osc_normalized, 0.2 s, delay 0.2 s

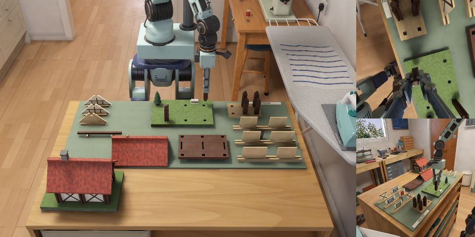R 345 212 129, 1 2 -100, 100 0 1, 17. Base. Camera 1632 123 1069, -75 -2 -66, -2 100 0

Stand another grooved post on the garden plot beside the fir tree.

[0.008, -0.336, 0.005, 0.000, 0.000, 0.000, 0.86, 0.000, 0.000, 0.000]
